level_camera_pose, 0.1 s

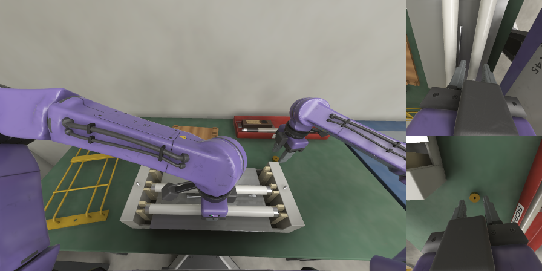R 305 447 329, 0 100 1, -12 -1 99, 42. L 21 392 119, 0 100 0, -2 0 -100, 40. Base. Head 0 46. Camera 489, 0 72 70, 100 0 0
R576612332500600501488499599042 L505598280500600500498500400040 B500500500 E500500

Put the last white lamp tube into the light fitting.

L503590287500600500498500400040
